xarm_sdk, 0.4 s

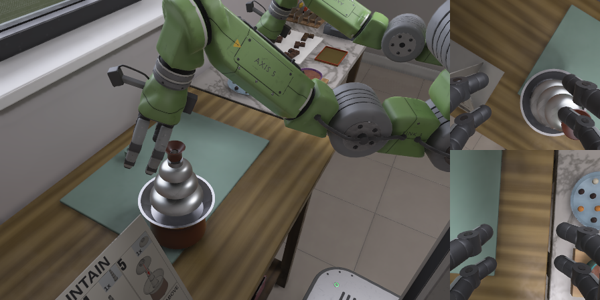R 603 -118 231, 35 5 -94, 15 -99 0, 60, tips 18 -38 147, 18 38 146, -18 38 146, -18 -38 146. L 495 473 322, 29 20 -94, 55 -83 0, 70, tips 18 43 147, 18 -43 147, -18 -43 147, -18 43 147. Base. Camera 106 842 765, 40 -65 -64, -83 -55 5
right.set_servo_cartesian([603.4, -117.6, 231.1, -180.0, -20.7, 8.4])
right.set_gripper_position(402)
right.move_thumb(18.5, -37.8, 146.7)
right.move_index(18.4, 37.9, 146.4)
right.move_middle(-18.4, 37.8, 146.4)
right.move_ring(-18.4, -37.9, 146.3)
left.set_servo_cartesian([494.7, 472.8, 322.2, -180.0, -20.7, 33.6])
left.set_gripper_position(470)
left.move_thumb(18.5, 43.0, 147.0)
left.move_index(18.4, -42.8, 146.6)
left.move_middle(-18.4, -42.6, 146.8)
left.move_ring(-18.4, 43.0, 146.7)
base.move(0.0, 0.0, 0.0)

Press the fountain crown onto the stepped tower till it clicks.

finish()
